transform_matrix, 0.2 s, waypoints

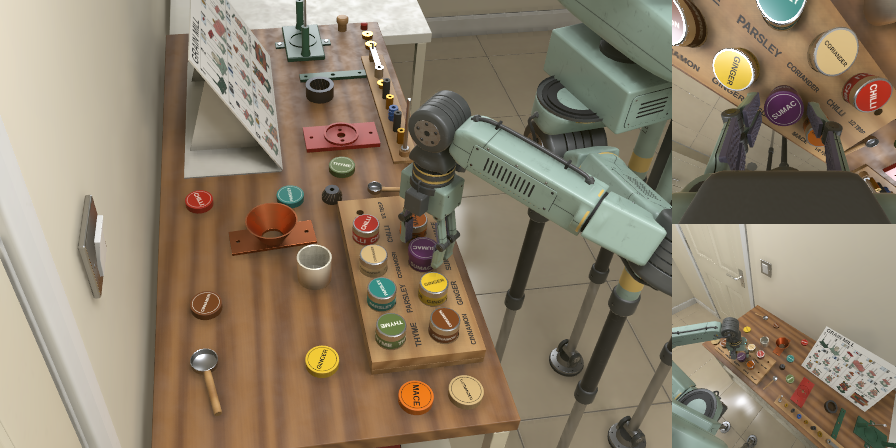R 517 52 933, 0 0 -100, 42 -91 0, 60. Base. Camera 999 794 1817, -29 -66 -70, -92 39 1
matrix: 0.908 0.419 -0.003 0.517 0.419 -0.908 -0.001 0.052 -0.003 0.000 -1.000 0.933; gripper: 0.060
base: 0.000 0.000 0.000

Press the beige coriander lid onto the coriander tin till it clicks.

matrix: 0.909 0.416 -0.004 0.521 0.416 -0.909 0.000 0.061 -0.003 -0.001 -1.000 0.953; gripper: 0.070
